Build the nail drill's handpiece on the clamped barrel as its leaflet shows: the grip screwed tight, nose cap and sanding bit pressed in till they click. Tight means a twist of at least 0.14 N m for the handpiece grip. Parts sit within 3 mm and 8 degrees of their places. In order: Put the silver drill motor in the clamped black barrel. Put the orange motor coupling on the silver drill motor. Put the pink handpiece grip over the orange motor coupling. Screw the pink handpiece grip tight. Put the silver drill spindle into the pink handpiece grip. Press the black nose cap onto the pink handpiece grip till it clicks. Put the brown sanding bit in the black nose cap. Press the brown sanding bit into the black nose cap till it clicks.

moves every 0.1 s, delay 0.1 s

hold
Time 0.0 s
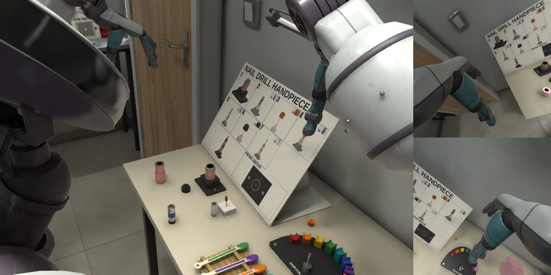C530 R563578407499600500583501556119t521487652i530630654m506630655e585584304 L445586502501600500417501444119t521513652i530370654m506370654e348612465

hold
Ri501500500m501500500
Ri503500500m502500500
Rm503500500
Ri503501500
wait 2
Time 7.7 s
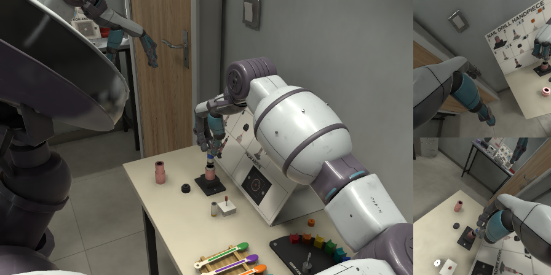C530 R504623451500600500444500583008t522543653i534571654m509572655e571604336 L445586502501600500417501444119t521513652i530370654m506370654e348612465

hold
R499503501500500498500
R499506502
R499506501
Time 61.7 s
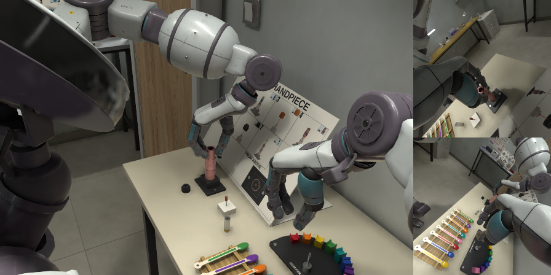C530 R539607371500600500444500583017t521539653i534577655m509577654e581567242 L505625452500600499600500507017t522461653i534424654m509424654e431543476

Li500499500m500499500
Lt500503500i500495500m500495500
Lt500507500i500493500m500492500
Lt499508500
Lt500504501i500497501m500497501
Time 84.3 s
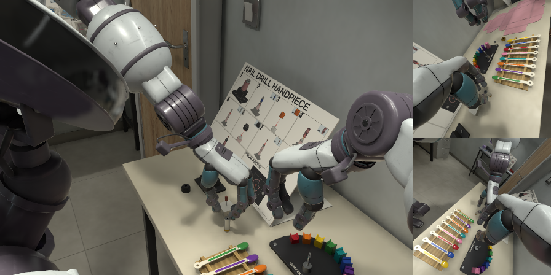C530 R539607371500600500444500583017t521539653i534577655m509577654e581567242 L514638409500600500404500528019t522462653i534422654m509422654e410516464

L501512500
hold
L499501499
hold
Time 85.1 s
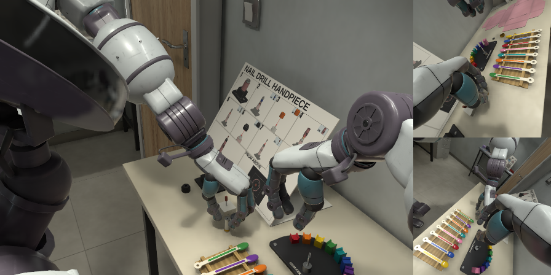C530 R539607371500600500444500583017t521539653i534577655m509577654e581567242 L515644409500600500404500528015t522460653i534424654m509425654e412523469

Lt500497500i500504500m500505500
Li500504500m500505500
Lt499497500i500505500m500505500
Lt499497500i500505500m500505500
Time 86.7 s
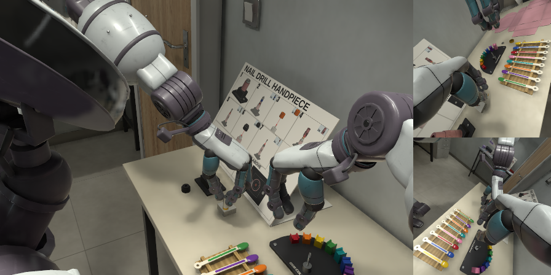C530 R539607371500600500444500583017t521539653i534577655m509577654e581567242 L514628414500600500401500516003t522455653i534431655m509432654e399516464

L489471549501485501500t500496499i499503498m499503499
L489474551501485501500
L488476551501486501500t501495499
L489480547501487501500
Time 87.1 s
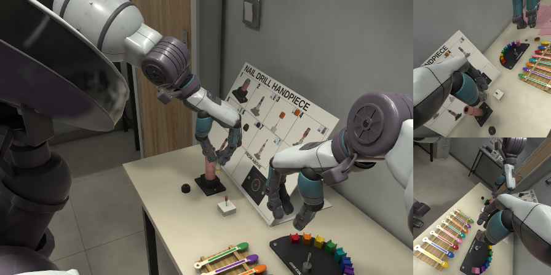C530 R539607371500600500444500583017t521539653i534577655m509577654e581567242 L509614434500600499400500494002t521455653i534432654m508433654e379518461

L490488542501488501500
L493498530501491501500
L498507514
L500510503501498500500
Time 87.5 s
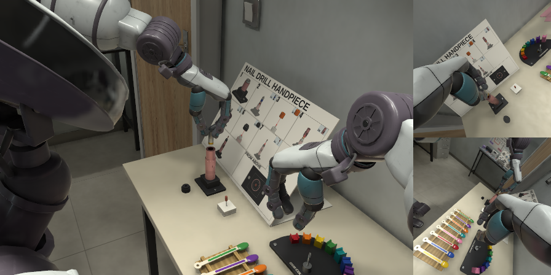C530 R539607371500600500444500583017t521539653i534577655m509577654e581567242 L504608451500600499403500477002t522455653i534431654m508433654e369522460

Lt500497499m500501500
L500501500501500500500t500498499
hold
Li499502500
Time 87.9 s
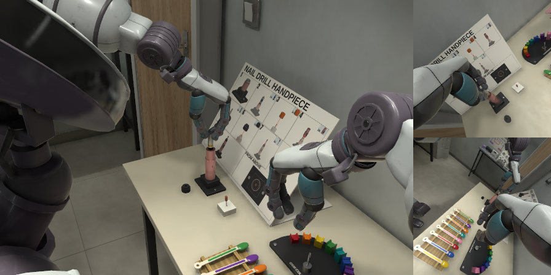C530 R539607371500600500444500583017t521539653i534577655m509577654e581567242 L504611452500600500403500476002t522455653i534431654m508433654e370522461

hold
hold
L501503501501500500500
L501505501502500499500
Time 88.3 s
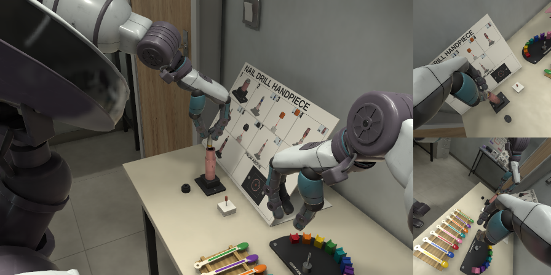C530 R539607371500600500444500583017t521539653i534577655m509577654e581567242 L504611452500600500403500476003t521455652i533431655m508433654e370522461

L501506501
L500506501
L500508501
L500510500
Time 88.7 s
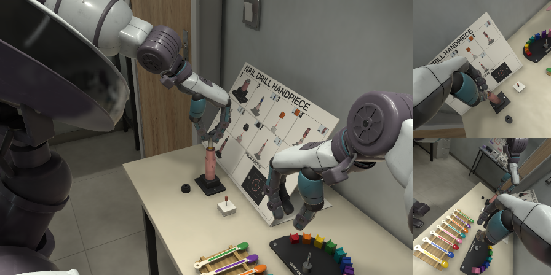C530 R539607371500600500444500583017t521539653i534577655m509577654e581567242 L505614453501600502403501476003t521455652i533431655m508433654e371522461

L500513500
L499514500
L500508500
L500502500
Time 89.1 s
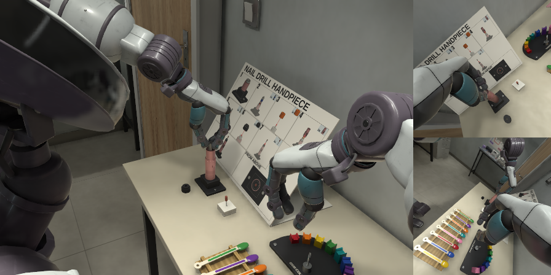C530 R539607371500600500444500583017t521539653i534577655m509577654e581567242 L505619453501600502403501476003t521455652i533431655m508433654e372524463

hold
hold
Lt500498500
Lt500499500i500501500
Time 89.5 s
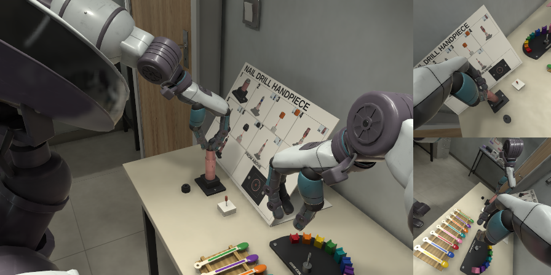C530 R539607371500600500444500583017t521539653i534577655m509577654e581567242 L505619453501600502403501476003t521455652i533431655m508433654e372524463

Lt500501500i500499500m500499500
hold
Lt500501500i500499500m500498500
Lt500501500i500498500
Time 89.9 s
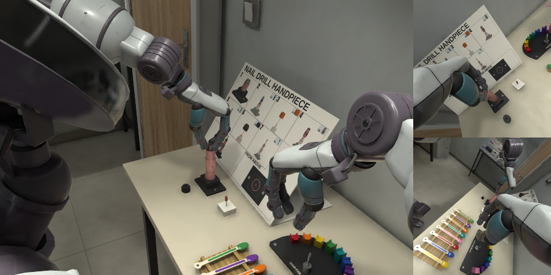C530 R539607371500600500444500583017t521539653i534577655m509577654e581567242 L505619453501600502403501476005t521456653i534430655m508433654e372524463

Lt500503500i500496500m500496500
Lt500503500m500496500
Lt500503500i500496500m500494500
hold
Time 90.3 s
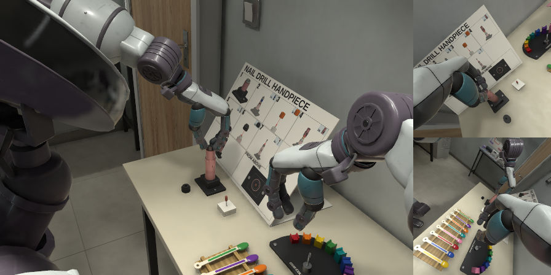C530 R539607371500600500444500583017t521539653i534577655m509577654e581567242 L505619453501600502403501476010t521459653i534427655m508429654e372524463

Lt500500501
hold
Lt500499500
hold
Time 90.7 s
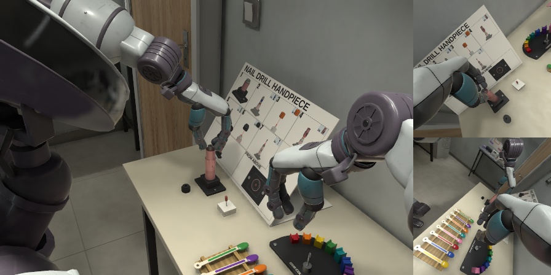C530 R539607371500600500444500583017t521539653i534577655m509577654e581567242 L505619453501600502403501476015t521460654i534424655m508425654e372524463

hold
L500496500500509500500t500503500i500498499m501497500
L501492500500518500500t500507500i500494499m501493500
L501489500499523500500t500509500i500491500m500491500e487536515
L501488500499526500500e487557524
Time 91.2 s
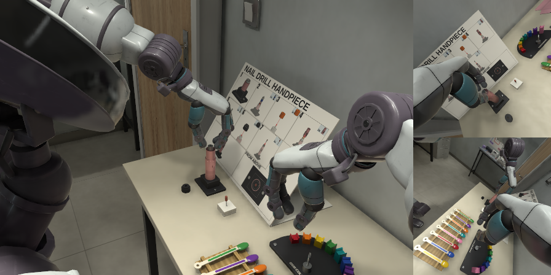C530 R539607371500600500444500583017t521539653i534577655m509577654e581567242 L505618453501600502401501489019t521462653i534423654m509422654e371526463

L499489501499528500500e493553521
L495492500499531501500
L490496497499534501500
L488500495498536500500
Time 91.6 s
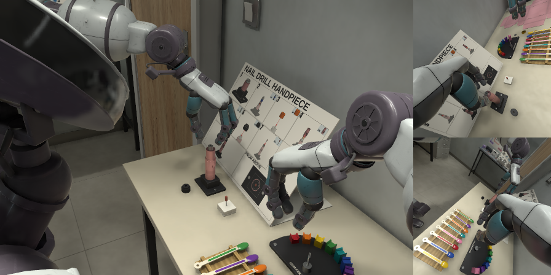C530 R539608371500600500444500583017t521539653i534577655m509577654e581567242 L504613453501600502405500530032t521468653i534415655m509416654e367546472

L486509496498539501500
L485517496499541501500
L484523495499543501500
L483526495499543502500
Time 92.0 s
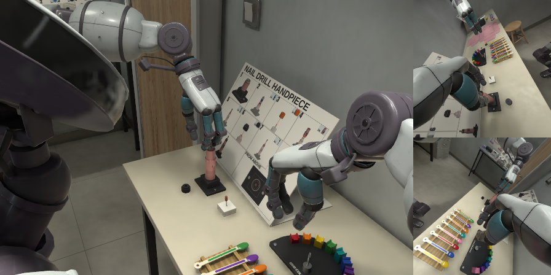C530 R539607371500600500444500583017t521539653i534577655m509577654e581567242 L498616451502600501437501577032t521468653i534415655m509416654e372552475

L484527495499537502500
L485528495500529502500
L487529496500518502500
L490530497
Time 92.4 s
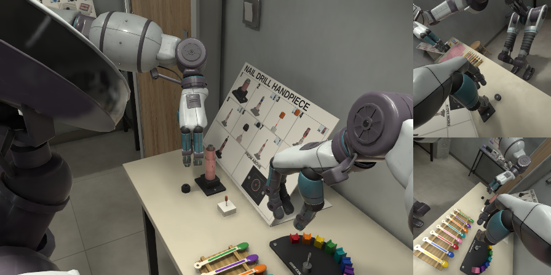C530 R539607371500600500444500583017t521539653i534577655m509577654e581567242 L491628448501600500486500599032t521468653i534415655m509416654e383552478

L494527499500502501500
L497523499
L499518499
L500513500
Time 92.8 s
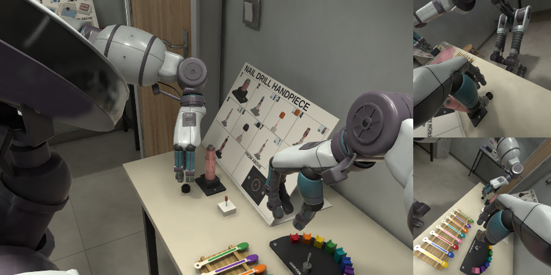C530 R539607371500600500444500583017t521539653i534577655m509577654e581567242 L488639448500600500493500600032t521468653i534415655m509416654e385555480

L500507500
L500503500
hold
hold
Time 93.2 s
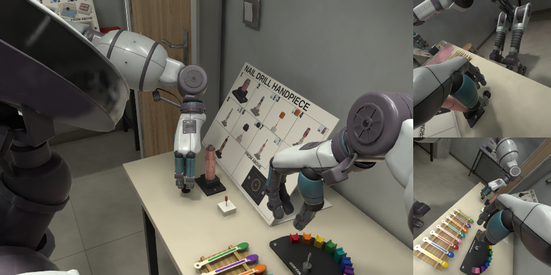C530 R539607371500600500444500583017t521539653i534577655m509577654e581567242 L488643448500600500493500600032t521468653i534415655m509416654e386556480

L500509500
L500517501
L500516501
L501511501
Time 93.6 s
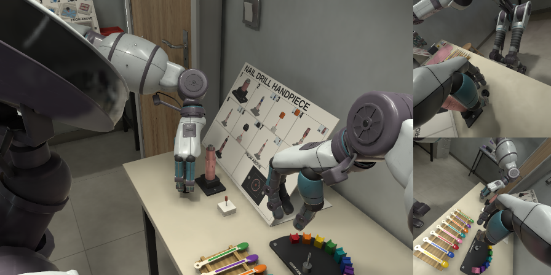C530 R539607371500600500444500583017t521539653i534577655m509577654e581567242 L488647448500600500493500600032t521468653i534415655m509416654e387557480

L500506500
hold
Lt500498500i500502500m500501500
Lt500495500i500505500m500504500
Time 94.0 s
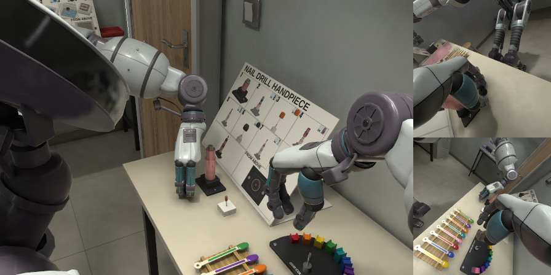C530 R539607371500600500444500583017t521539653i534577655m509577654e581567242 L488650448500600500493500600033t521468653i534415655m509416654e388558481

Li500505500
Lt500496500i500506500m500504500
Lt500496500i500506500m500504500
Li500506500m500504500
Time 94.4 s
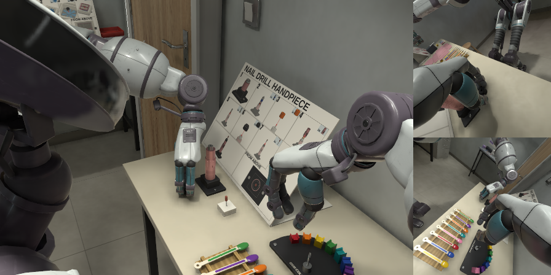C530 R539607371500600500444500583017t521539653i534577655m509577654e581567242 L488650448500600500493500600024t521464653i534421655m509420654e388558481

Lt500497500i500506500m500504500
Lt500501500i500501500m500505500
Lt500497499i500502499m500500499
Lt501493499i499503499m500501499
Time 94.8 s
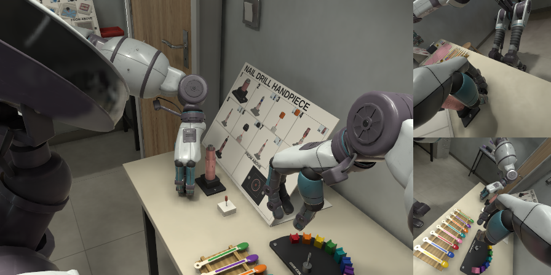C530 R539607371500600500444500583017t521539653i534577655m509577654e581567242 L488650448500600500493500600018t521463653i534426655m509423655e388558481

Lt501490498i499503499
Lt501493498
Li500504499m500504499
hold
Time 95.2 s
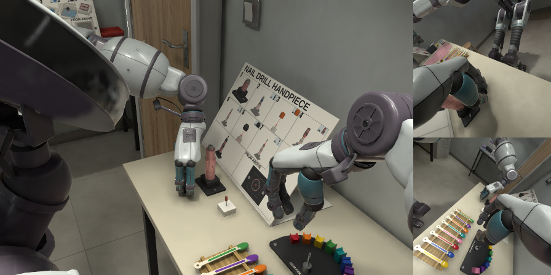C530 R539607371500600500444500583017t521539653i534577655m509577654e581567242 L488650448500600500493500600016t521461653i534426655m509423654e388558481

hold
L500490500500490500500
L501479500500480500500
L500465500500470500500t501492499i499504499
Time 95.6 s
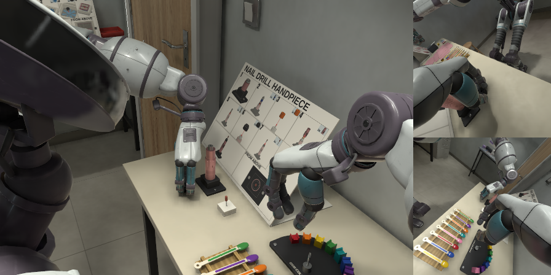C530 R539608371500600500444500583017t521539653i534577655m509577654e581567242 L489649448499600500487500599016t521462653i534427655m509423654e385558480

L500455500501463500500
L505452500501460500500t501490498i499505498m500504498
L510455502500460500500
L516459504500461499500i499505498m500505498
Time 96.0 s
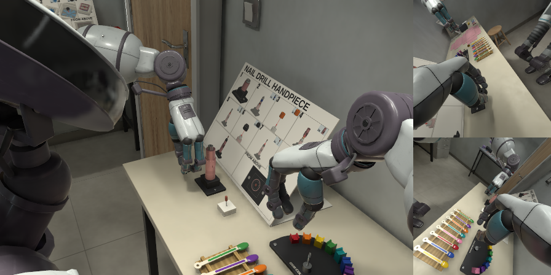C530 R539607371500600500444500583017t521539653i534577655m509577654e581567242 L489631448499600501440499580016t521461653i534427655m509424654e367561476

L522465506500462499500i499505499
L526470507500463500500
L524481506501465500500
L521493505501466499500e510464493
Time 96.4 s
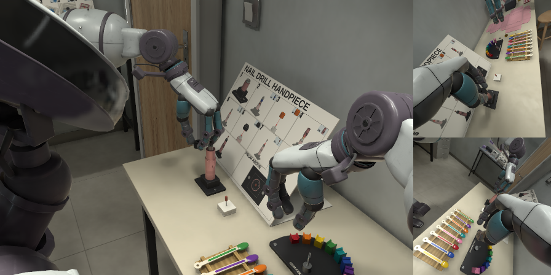C530 R539607371500600500444500583017t521539653i534577655m509577654e581567242 L498615451499600499406499534015t521461653i534427655m509424654e363556473

L515502504501468499500e511464492
L507507503501470500500e510472493
L502509501501477500500
L500506500501488499500
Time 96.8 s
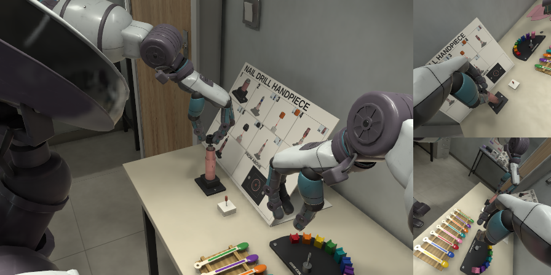C530 R539608371500600500444500583017t521539653i534577655m509577654e581567242 L505614452499600499401499486015t521461653i534427655m509424654e367542470

hold
L499502500501500500500
hold
hold
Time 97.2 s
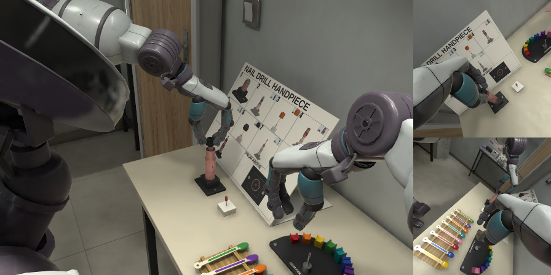C530 R539607371500600500444500583017t521539653i534577655m509577654e581567242 L505615452500600499403500476015t521461653i534427655m509424654e368541469

hold
L501501501499500503500
L502501501498500504500t502489497m500504499
L502501500499500503500
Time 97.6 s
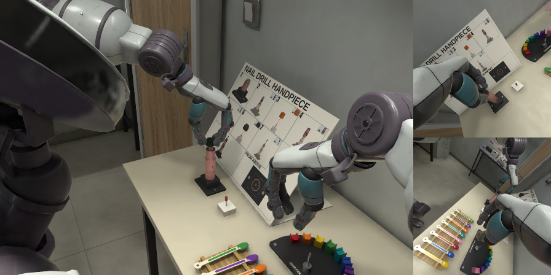C530 R539607371500600500444500583017t521539653i534577655m509577654e581567242 L505616452499600499403499476015t521461653i534427655m509424654e369539469

L501501500
L500501500
hold
hold
